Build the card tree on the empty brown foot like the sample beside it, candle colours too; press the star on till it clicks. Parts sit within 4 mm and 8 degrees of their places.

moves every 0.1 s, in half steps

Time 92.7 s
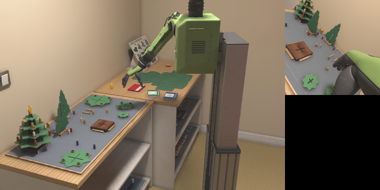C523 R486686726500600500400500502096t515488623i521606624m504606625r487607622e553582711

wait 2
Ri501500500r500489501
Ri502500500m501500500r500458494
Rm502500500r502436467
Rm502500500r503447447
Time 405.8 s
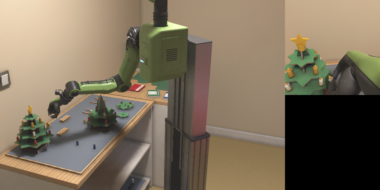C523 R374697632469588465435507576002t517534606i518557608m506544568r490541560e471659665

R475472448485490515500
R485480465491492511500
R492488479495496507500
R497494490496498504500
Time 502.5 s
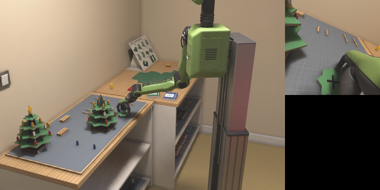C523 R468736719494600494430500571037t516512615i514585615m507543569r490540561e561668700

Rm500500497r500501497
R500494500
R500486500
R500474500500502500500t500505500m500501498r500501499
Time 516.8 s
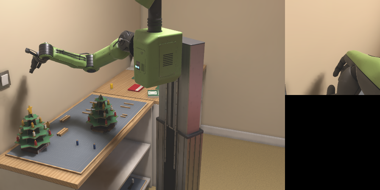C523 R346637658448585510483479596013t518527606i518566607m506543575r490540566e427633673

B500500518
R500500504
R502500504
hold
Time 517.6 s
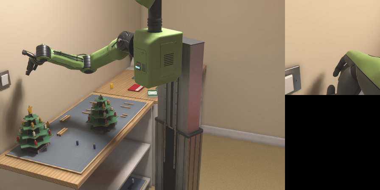C523 R344638653447585508480478596013t518527606i518566607m506543575r490540566e425633671

R502518500e500518500
R502532500e500534500
R500546500e500544500
R498552500e502546502
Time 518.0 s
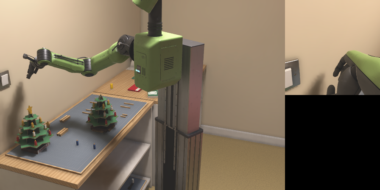C523 R344644653447585508480478596013t518527606i518566607m506543575r490540566e425638671

R500550500e502546500
R502542500e500544500
R502542500e500542500
R500540500e500542500
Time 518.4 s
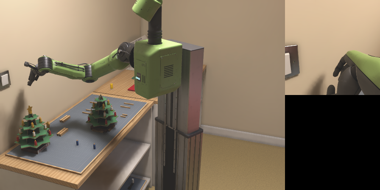C523 R344654653447585508480479596013t518527606i518566607m506543575r490540566e425648671

R500542500e500542500
R500540500e500542500
R500540500e500542500
R500540498e500542500
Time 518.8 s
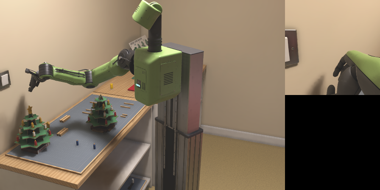C523 R344662653447585508480479596013t518527606i518566607m506543575r490540566e425656671

R500536498e498540500
R500524500e496534498
hold
R502500500
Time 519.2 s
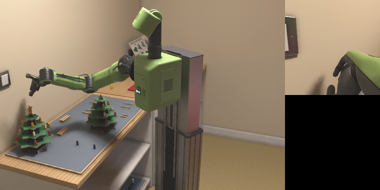C523 R344668653447585508480479596013t518527606i518566607m506543575r490540566e425663670

hold
hold
hold
R497504510500504498500
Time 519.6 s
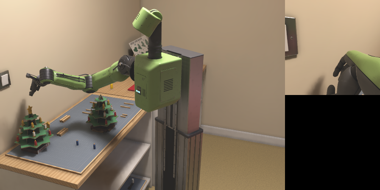C523 R344667653447585508480478596013t518527606i518566607m506543575r490540566e425662671

R494508524502508496500
R490516545503514492500
R489526561501522488500
R490540573499530488500
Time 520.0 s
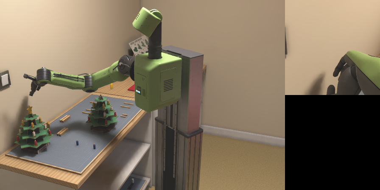C523 R343671662453587514489478597013t518527606i518566607m506543575r490540566e424661671

R491556578495534488500
R498570568493536491500
R505580555491536493500
R513592537488536497500
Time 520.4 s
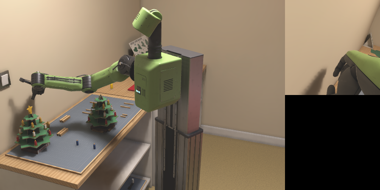C523 R342682675462591519509483598013t518527606i518566607m506543575r490540566e424663669

R516598525488536501500
R523604516488536501500
R527604510490536501500
R532602507492534501500
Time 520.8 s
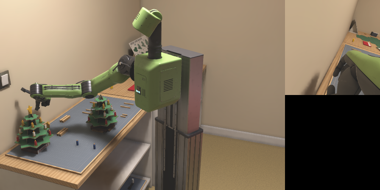C523 R346706680469593520537492593013t518527606i518566607m506543575r490540566e424669663

R534594503494532499500
R534578501496526500500
R528560498498520500500
R520540500498514500500
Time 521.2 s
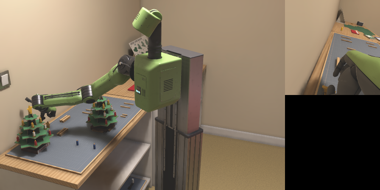C523 R353723681473593523554495584013t518527606i518566607m506543575r490540566e425674658

R512524499498510500500
R506510501
hold
hold
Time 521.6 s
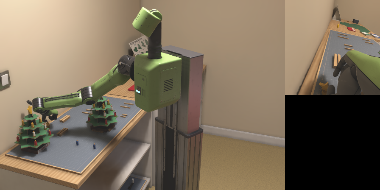C523 R355726681474594524557495582013t518527606i518566607m506543575r490540566e425674657

hold
R498508502
R494518503498498500500
R492530505496498502500
R489534507494498501500
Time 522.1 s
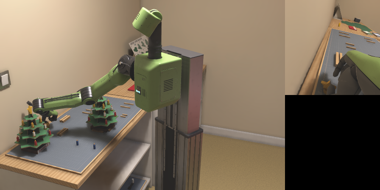C523 R354729681473594522557497582013t518527606i518566607m506543575r490540566e425674656

R492530505496498502500
R494520503498498502500
R498510502
hold
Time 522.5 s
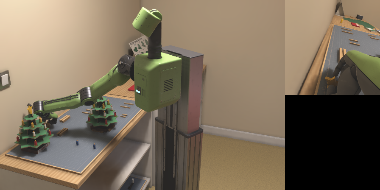C523 R353734682472594519556500583013t518527606i518566607m506543575r490540566e424674654

R500500500500500500500
Rt500505500i501496500
hold
Ri500496500
Ri500496500
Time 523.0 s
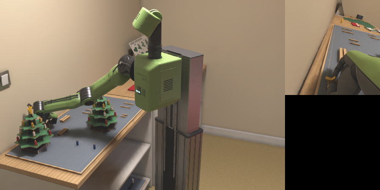C523 R353734682472594519556500583007t518531606i518563607m506543575r490540566e424674654

Rt500501500i500496500
Rt500502500i501496500
Rt500503500i501496500
Rt500503500i501496500
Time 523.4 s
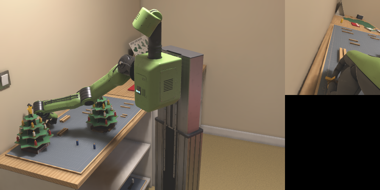C523 R353734682472594519556500583002t518534606i519558607m507543575r490540566e424674654

Rt500503500i500496500
Rt500503500i500496500
Ri500496500
Rt500503498i500496498m500500499
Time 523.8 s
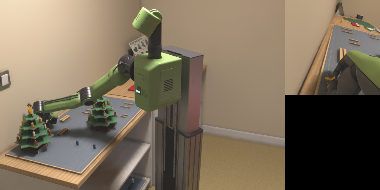C523 R353734682472594519556500583000t518536607i519554608m507543575r490540566e424674654

Rt502513492i503488492m500500497r500501498
Rt503522484i505481484r500500497
Rt503524483i505479482m500500497
Rt504525482i506477481m500500497r500500497
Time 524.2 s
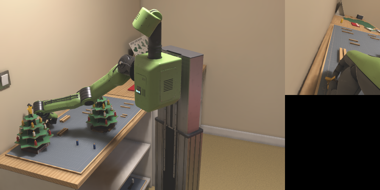C523 R353734682472594519556500583000t518537606i519554608m507543572r490540563e424674654

Rm500500497r500500497
Ri506476480m500500497
Rt504525481m500500497r500500497
R498492500
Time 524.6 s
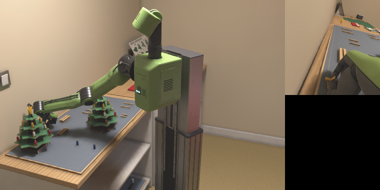C523 R353734682472594519556500583000t518537606i519554608m507543568r490540560e424674654

R498480498502502500500m500500497r500501497
R498470498502504500500
R502470500502506498500m500500497
R502478500m500501498r500501499
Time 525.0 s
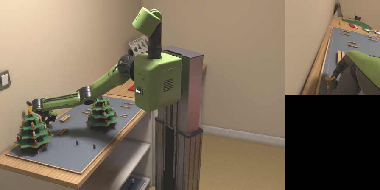C523 R352729682473594521558499582000t518537606i519554608m507543565r490541557e423673655

R500488498
hold
R500500500m500501499r499501499
hold
R500494502502500500500
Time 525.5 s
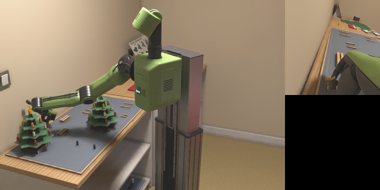C523 R352728682473594521558498581000t518537607i519554608m507545563r489543556e423673655

R500484504504498502500
R497466508508494505500
R497444508513488509500
R496422498515482511500
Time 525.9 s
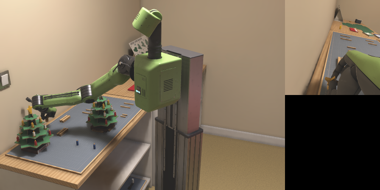C523 R352721684469592525555496584000t518537607i519554608m507545563r489543556e425673660

R494410479515476513500
R491406461511470513500
R489412443507466511500
R486420433503466508500
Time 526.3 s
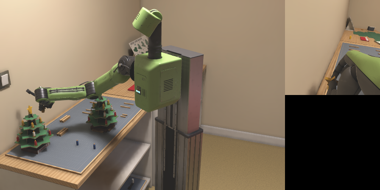C523 R349703676456586525538492592000t518537607i519554608m507545563r489543556e429671668

R482428426497466506500
R479430422495466506500
R477432420494466505500
R479430422495466506500
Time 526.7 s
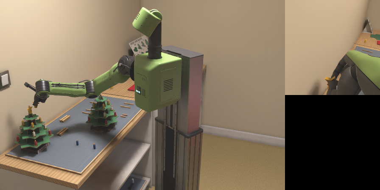C523 R345688660448585511514496599000t518537607i519554608m507545563r489543556e427669667

R482428424495466508500
R486426427497466508500
R490422427499466510500
R494418429501466510500
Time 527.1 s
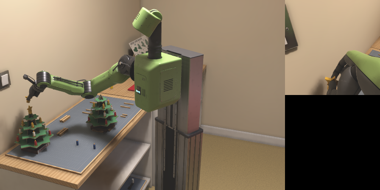C523 R342672645442582496490498599000t518537607i519554608m507545563r489543556e423668663

R500416432501466512500
R506416434503466512500
R510416435505466512500
R507446444504472504500
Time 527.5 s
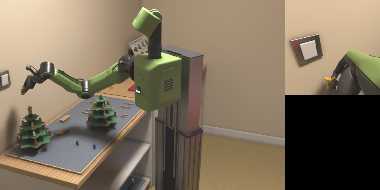C523 R343655631438577484467493594000t518537606i519554608m507545563r489543556e420666658

R498496458503482492500
R490540475501492484500
R489556493500500482500
R492550505499506486500
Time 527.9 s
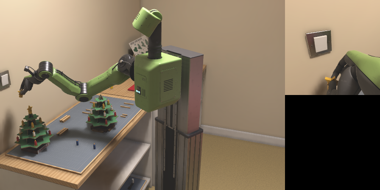C523 R342659625446582480459496591000t518537607i519554608m507545563r489543556e419668652

R497534508499506490500
R500520504
hold
hold
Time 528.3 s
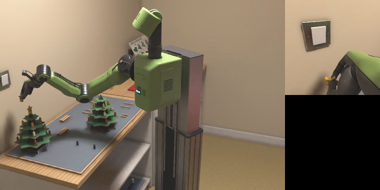C523 R342664626450584481461498592000t518537606i519554608m507545563r489543556e419669652

hold
B500500505
B500500518
B500500532
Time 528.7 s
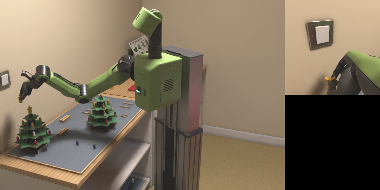C523 R341664621450584479459498591000t518537606i519554608m507545563r489543556e418669650

R500500496 B500500535
R501500496500500498500 B500500524
B497500509
R501498504500500500500 B489500500
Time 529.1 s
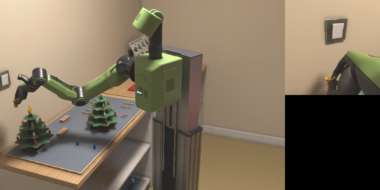C523 R340664609452585477453498588000t518537606i519554608m507545563r489543556e415669642

Rt503525482i506476478 B478500498
B467500499
B457500500
B447500500
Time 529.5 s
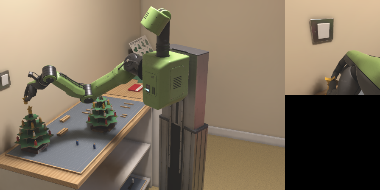C523 R351664620452585477454498589000t517537607i519554608m507545563r489543556e425669651

B440500500
B435500501
B432500501
B429500501
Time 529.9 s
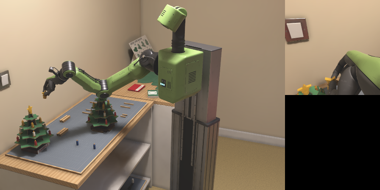C523 R372664638452585477453498588000t517537607i519554608m507545563r489543556e444669668

B429500501
B431500501
B436500501
B442500501
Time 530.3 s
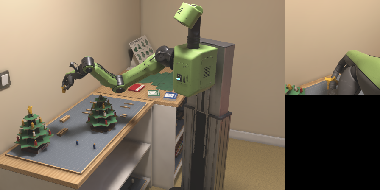C523 R393664656452584476453498588000t517537607i519554608m507545563r489543556e465669686

B449500501
B457500500
B467500500
B478500500
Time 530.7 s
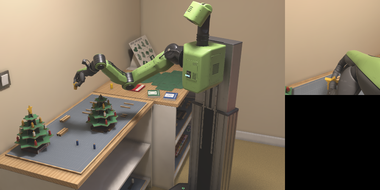C523 R406664667452584476453498588000t517537607i519554608m507545563r489543556e479669699

hold
B498500494
B501500481
R498502500 B500500463
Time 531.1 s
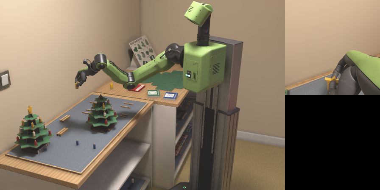C523 R406664673451585478456498590000t517537607i519554608m507545563r489543556e481669702

R503498507 B500500448
B500500436
R502498502 B500500429
R500500500500500500500 B500500425
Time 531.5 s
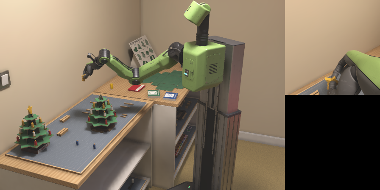C523 R412664707448585488473498596000t517537607i519554608m507545563r489543556e490669720

B500500427
B500500432
B500500441
R500500498 B500500453
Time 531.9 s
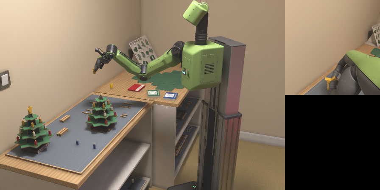C523 R424664740447585498492498600000t517537607i519554608m507545563r489543556e504669739

R499500496 B500500468
B500500484
R499498496
hold
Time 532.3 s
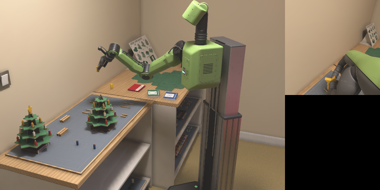C523 R427664747446584500496498600000t517537607i519554608m507545563r489543556e509669744

R499500498
hold
hold
hold
hold
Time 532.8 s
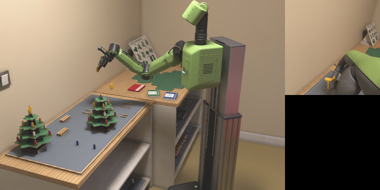C523 R427664747447585500496498600000t517537607i519554608m507545563r489543556e508669744

R500502492499496498500
R499506482501492496500
R498514461500484494500
R497520445502476491500
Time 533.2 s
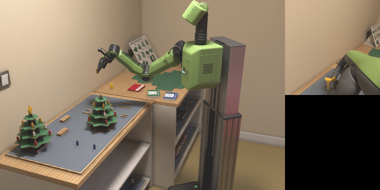C523 R427666741450586495488498599000t517537607i519554608m507545563r489543556e508671742

R499524430501470489500
R501524421501466489500
R504524416501464489500
R506522415503462489500
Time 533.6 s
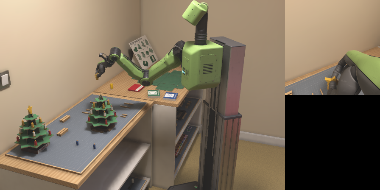C523 R428671725459590486464498593000t517537607i519554608m507545563r489543556e507676734

R508520417503462489500
R508518417504462491500
R510516416502462493500
R512512416503462495500t504524483i506476477
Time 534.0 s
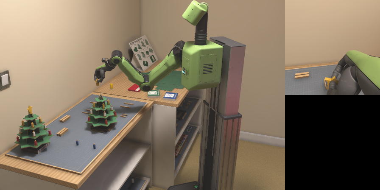C523 R430675708469593479440499580000t517537607i519554608m507545563r489543556e507682724

R516510417503462495500
R519508418503462497500
R519506420503462497500
R519502426504464499500
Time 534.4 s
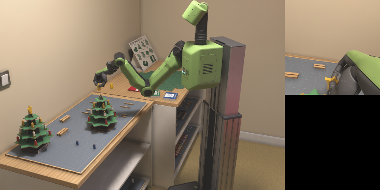C523 R434676692478594474421498561000t518537607i519554608m507545563r489543556e508686713

R518500437502470499500
R515498450502476499500
R509498466502484499500
R506498478500490500500
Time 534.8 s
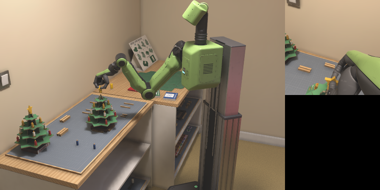C523 R437676683482595473413497549000t518537607i519554608m507545563r489543556e509689706

hold
R501500496
hold
hold
R500508500499498504500
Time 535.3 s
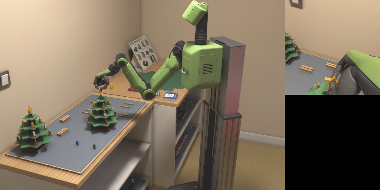C523 R437676682482594472412497548000t518537607i519554608m507545563r489543556e509689704

R500512500500498508500
R500510500500498506500
R500504500
R500510500
